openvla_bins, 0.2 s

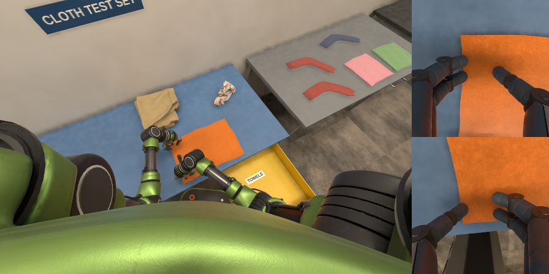R -117 217 895, 0 41 91, 91 -38 17, 30, tips 0 -24 146, 12 23 147, -12 23 147. L -203 53 968, 0 41 91, 89 -41 19, 30, tips 0 24 146, 12 -23 147, -12 -23 147. Base. Head 5 66. Camera 1740, 0 -41 -91

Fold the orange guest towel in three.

128 129 133 129 129 129 61 128 128 128 128 128 128 128 128 128 129 129 133 128 128 128 62 128 128 128 128 128 128 128 128 128 128 128 128 128 128
